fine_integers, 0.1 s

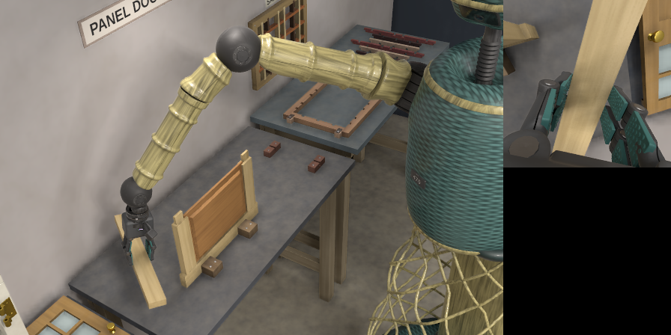R 908 -331 145, 15 0 -99, 99 5 15, 49. Base. Camera 965 976 1397, -25 -75 -61, -93 36 -7
90835,-33085,14542,20835,21973,1533,4945,0,0,0

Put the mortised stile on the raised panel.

90407,-34294,17123,20771,20475,2944,3967,-3,-2,-2
